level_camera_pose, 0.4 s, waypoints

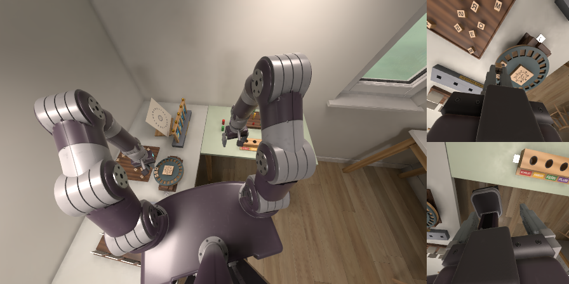R 107 639 384, 0 100 0, 97 0 23, 94. L -335 720 281, -2 100 1, 95 1 31, 12. Base. Camera 1648, 0 86 52, 100 0 0
R527660346500600500597500523094 L416680320498600501595501531012 B500500500

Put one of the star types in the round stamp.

L441682309500600500582500557000
